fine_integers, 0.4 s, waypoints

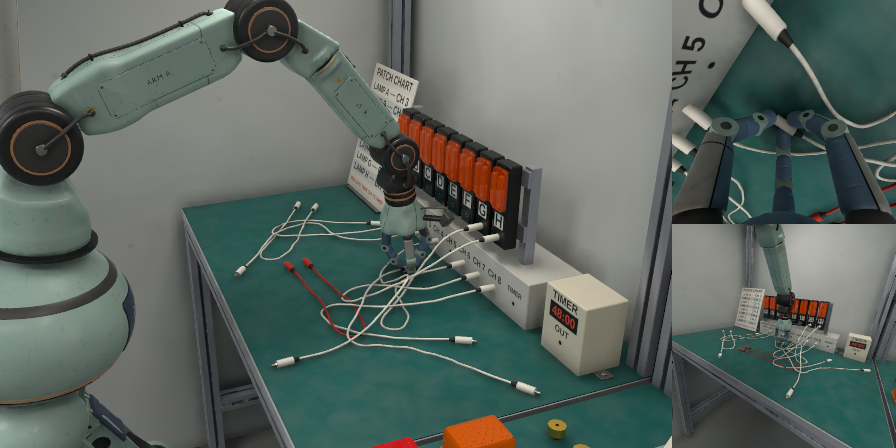R 615 55 16, 17 5 -98, -96 -22 -17, 14, tips 0 -19 146, 12 6 146, -12 6 146. Base. Camera 23 -1136 681, 32 86 -40, 94 -35 -2
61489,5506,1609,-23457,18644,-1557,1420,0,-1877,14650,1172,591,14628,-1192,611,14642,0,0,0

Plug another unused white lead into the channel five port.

61469,5497,1501,-23457,18628,-1724,1661,0,723,13150,-1831,-1036,12301,1808,-1089,12142,8,-5,-2
